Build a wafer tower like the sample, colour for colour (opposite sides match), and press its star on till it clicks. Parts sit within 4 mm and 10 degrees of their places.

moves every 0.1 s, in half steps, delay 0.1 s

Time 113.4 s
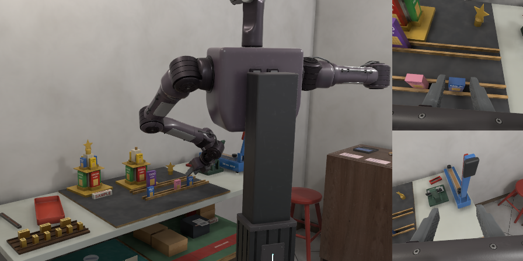C511 R585569731465557574590500543059e673520638 L496645711451568555575500567039e459564638

L495524503
L496514501500500500497
L498508499
L499504498501500498497
hold
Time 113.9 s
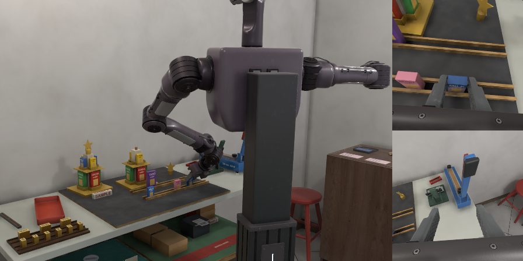C511 R585569731465557574590500543059e673520638 L495649712451568555575500567030e461564639

L497500497500500500497
hold
hold
hold
R487512488500502500497 L499478498
R474526481500506500496 L499454498500502500500
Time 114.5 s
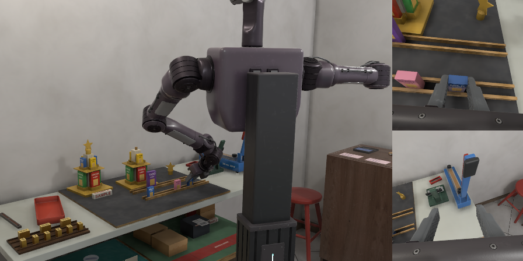C511 R584569731465557574590500543059e673520638 L495649712451568555575500567029e460564639

R460542471499510498500 L501434498500508500500
R448556463499514498497 L500422500500516500500
R443562460498516499500 L501410502500526500500
R443564458498516499497 L503402503500534500500
R443564458500514500500e433500602 L506400502500538500500
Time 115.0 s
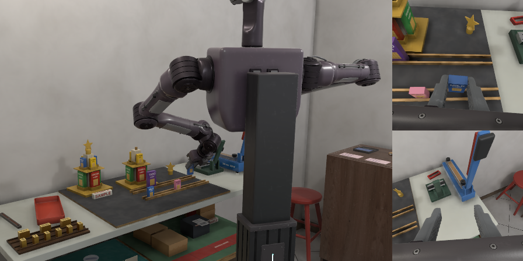C511 R570586721475559577595500531050e663518659 L496625713463568563586500551029e448556635

R443564458500514500497 L504402501500538500500
R445562458499516498500 L496410501500538500500
R445560458499514498497 L482422499500538500500
R457546468498510499500 L461444498500536500500
R471530476500508500500 L444464499500536500500
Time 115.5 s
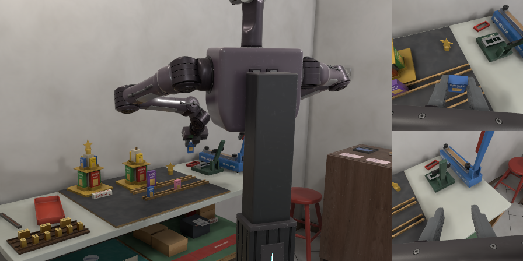C511 R556601712485560578598500519044e644532678 L494604713486568572598500520029e431538627

R487516486500504500500 L428480499500538500500
L414490497500538500500
R501500498 L407496498502538499500
L407500500502538499500
L407500500500538500500
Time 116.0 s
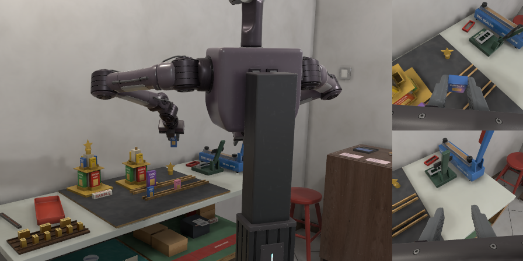C511 R554604710487560579599500516044e641535679 L471600713512568573599500484029e419527603

L409498498500538500500
L410498496500538500500e496484484
L410500494500540500500
L410498494500540500500
L410498494500538500500
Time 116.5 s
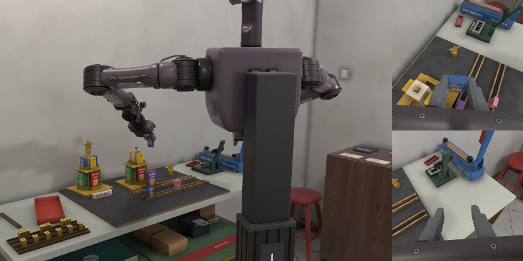C511 R554604710487560579599500516044e641535679 L445601713537568563586500449029e418523598

L410498494500538500500
L416502496500536500500
L438516500500528500500
L465532507500520500500
L493550511499512502500
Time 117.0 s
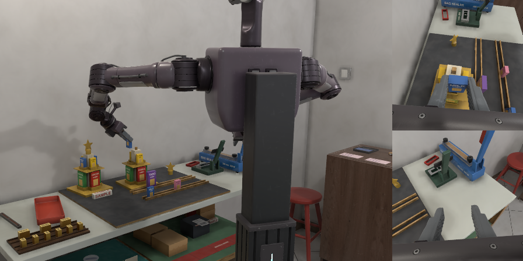C511 R553604710487560579599500516044e641535679 L422605713556567548565500424029e422524615

L515558514
L522554512
L518544509500498500500
L511524505
hold
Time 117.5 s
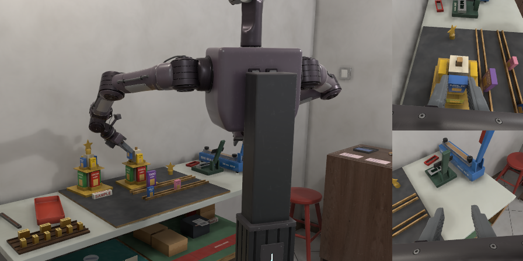C511 R553604710487560579599500516044e641535679 L426618717557568547564500423029e427532623

hold
hold
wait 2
R506500502 L505496497
hold
L505496497
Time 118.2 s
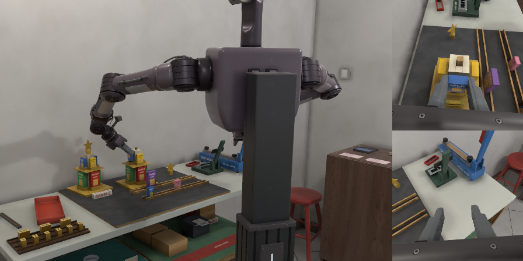C511 R554604710487560579599500516044e641534679 L426618717557568547564500423029e426532622

R502500499
hold
hold
L502502499
L504506499
L505512497
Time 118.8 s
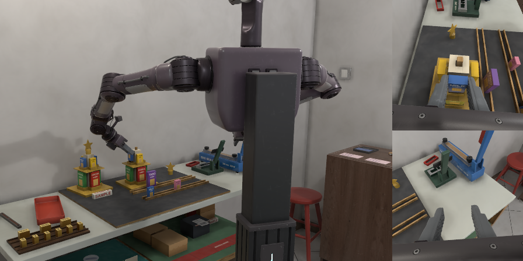C511 R554604710487560579599500516044e641534679 L426619717557568547564500423029e427532623

L503516497
L502516499
L502512499
L503506497
hold
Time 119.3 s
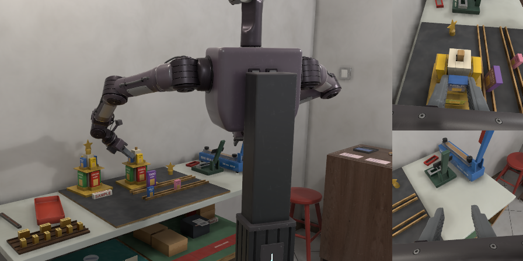C511 R554605710487560579599500516044e641534679 L426623717557568547564500423029e428535624

hold
L502496499500500500514
hold
hold
hold
hold
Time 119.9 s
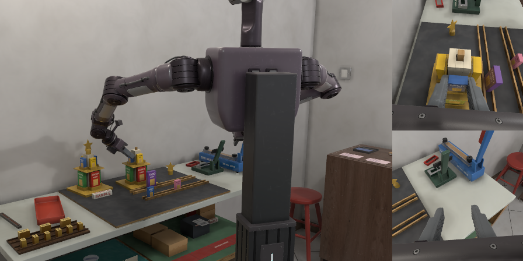C511 R554605710487560579599500516044e641534679 L426623717557568547564500423043e428535624

hold
hold
hold
L496482491
L490466485500498500500
L493460479502488501500
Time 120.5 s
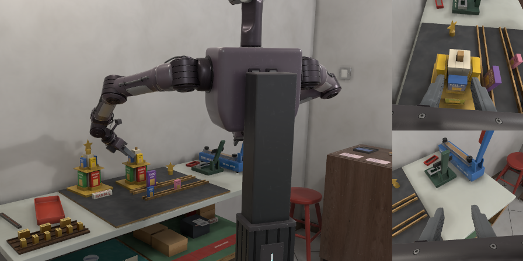C511 R554605710487560579599500516044e641534679 L424618715556568548565500424043e426533622

L504458476502478499500
L517460476504470499500
L527464476504468499500
L535462478505468497500
L539464477505468497500
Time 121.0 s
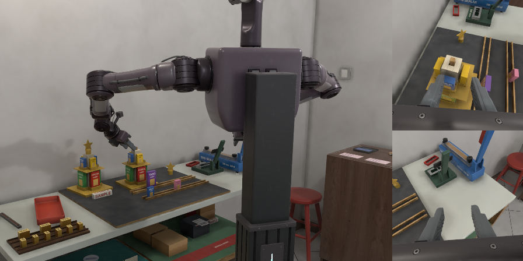C511 R554604710487560579599500516044e641534679 L430608709540565565584501446043e418528598

L540464475505466497500
L540464474505466497500
L540464474505468497500
L538464473505468497500
L538466473505466497500
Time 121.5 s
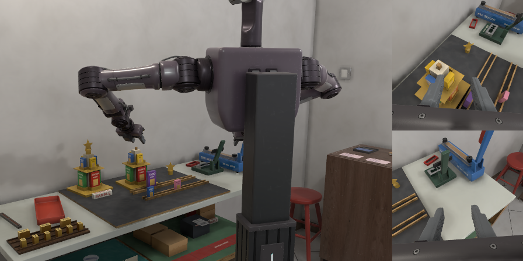C511 R554604710487560579599500516044e641534679 L439600703520562576596501473043e417524581

L536466473504466499500
L536466474504468499500
L534468474504470499500
L529474479504476499500
L521482485502482499500
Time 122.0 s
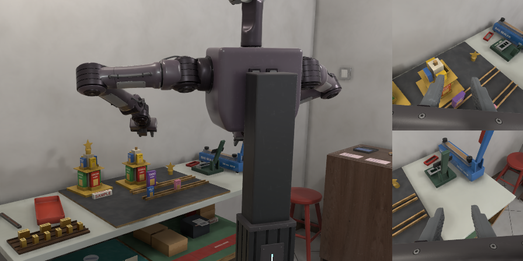C511 R554605710487560579599500516044e641534679 L449591696497558581600500504043e418521575

L510492492
L503496497
hold
hold
hold
hold
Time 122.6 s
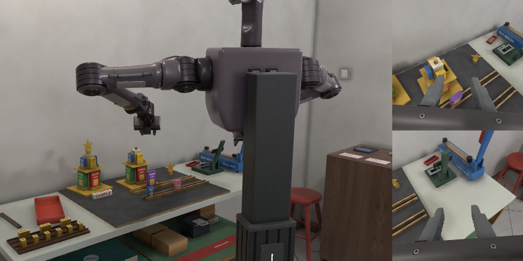C511 R554605710487560579599500516044e641534679 L449590695495558581600500506043e418521575

L502500499
hold
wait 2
B500501503
B502503513
B504506527
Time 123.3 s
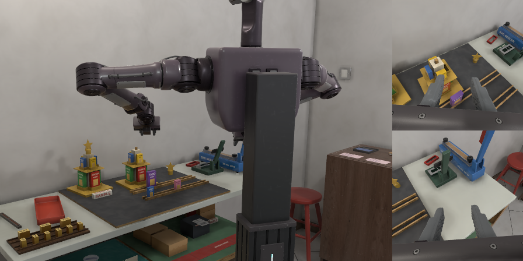C511 R550604711485560578598500519044e639534681 L446590693493558581600500509043e417521573

B506510540
B508513551
B509516560
B510518567
B510518571
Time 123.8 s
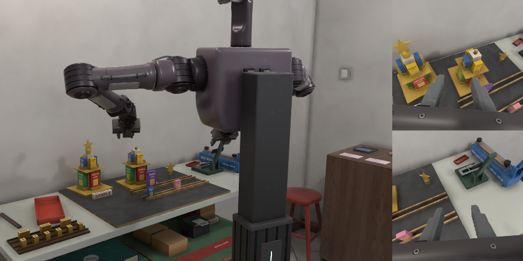C511 R513605709468560573592500540044e609534699 L415590669475558578595500531043e414521548

B510518572
B510518570
B510517565
B508514558
B507512548
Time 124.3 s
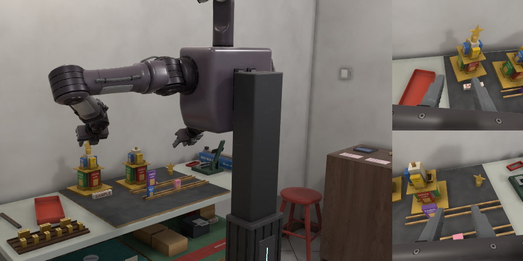C511 R473605698451560563579500562044e568534712 L388591634457558569585499553043e418521516

B506509537
B504506524
hold
hold
hold
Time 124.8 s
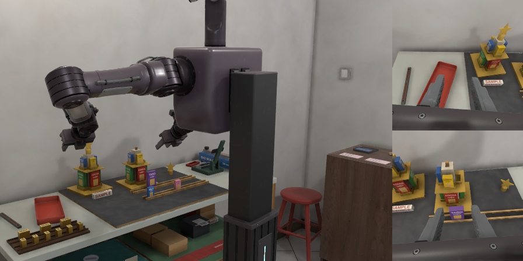C511 R465604694447560560575500566044e555534714 L384590625453558567582500558043e421521507

hold
hold
hold
L501500498
hold
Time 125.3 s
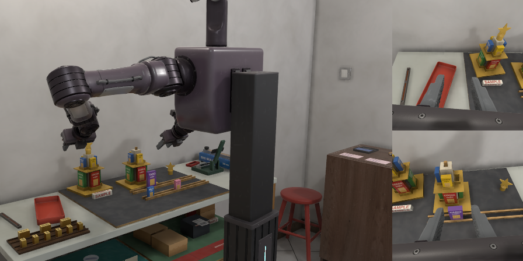C511 R464605694447560560575500566044e555534714 L383590625453558566581500558043e421521507

hold
R498514491498500499500
R493534479495500497500
R484554467493500494500
R481568456492500492500
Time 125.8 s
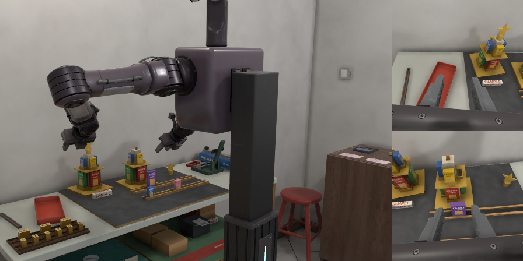C511 R462612690449564558575500566044e550540712 L384590625453558566581500558043e421521507

R478576451490500491500
R478578451489500493500
R478576451489500493500
R481572454490500491500
R487556463491500494500
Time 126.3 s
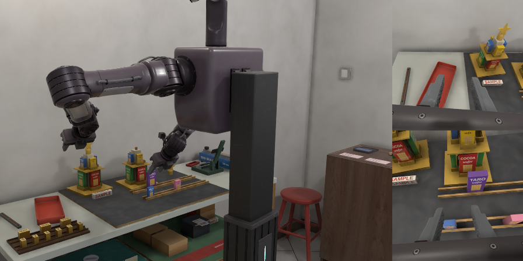C511 R455635675456574551575500566044e539556704 L383590625453558566581500558043e421521507

R490538475495500497500
R495518486
R501504496498498499500
hold
hold
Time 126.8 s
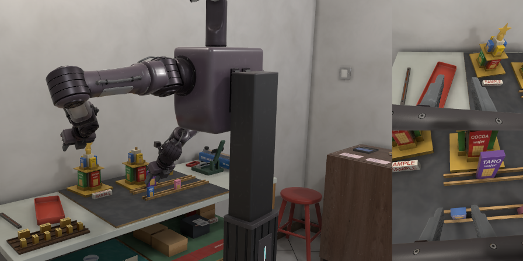C511 R454639673457575549575500566044e536559701 L383590625453558566581500558043e421521507

hold
hold
R499518504500500500497
R498536508
R498538508
R498532506
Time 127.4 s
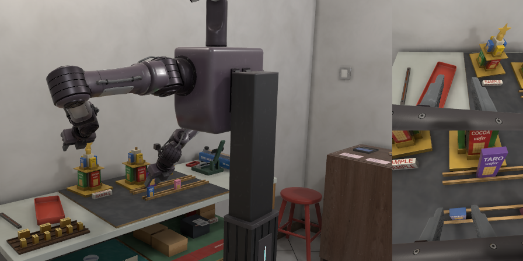C511 R453645674457575549575500566041e532558700 L383590625453558566581500558043e421521507

R499524504500500500497
R499516502
R502508501499500502497
R504504501
R502502501500500500497
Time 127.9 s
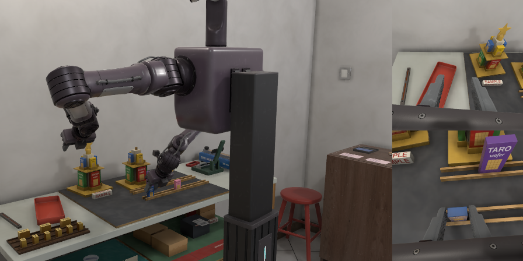C511 R452649674456575549575500566035e530558700 L383590625453558566581500558043e421521507

hold
R502498501500500500497
R504498501
R504494501500500500497
R504476501
